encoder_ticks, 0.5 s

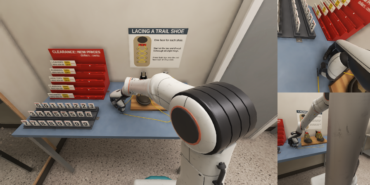R joints -25 10 111 22 31 -52, 565 312 -3, -1 0 -100, 69 72 0, 2, tips 24 49 154, 26 83 156, 9 62 99, -14 58 88, -30 56 80. Torso joints 309. Base. Camera 27 159 587, 78 1 -63, 2 -100 0
1764,2167,3312,2295,2399,1459,2,24,49,154,26,83,156,9,62,99,-14,58,88,-30,56,80,309,0,0,2048

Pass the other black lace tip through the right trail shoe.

1753,2140,3316,2215,2401,1574,5,24,49,154,25,86,157,9,62,105,-14,57,93,-30,55,84,309,0,0,2048
